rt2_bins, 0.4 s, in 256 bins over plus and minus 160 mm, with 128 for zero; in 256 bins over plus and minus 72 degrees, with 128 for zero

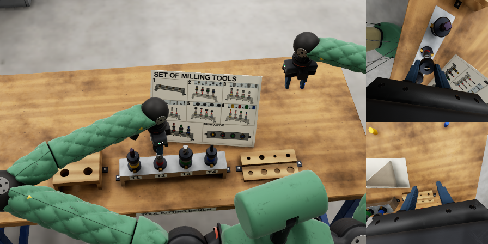R 721 -203 1052, 0 0 -100, 8 -100 0, 47. L 502 314 1009, 0 0 -100, 97 22 -1, 36. Base. Camera -387 272 2426, 57 -3 -82, -5 -100 0

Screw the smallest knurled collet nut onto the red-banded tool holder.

0 128 128 128 128 128 128 146 129 128 126 128 128 128 255 128 128 128
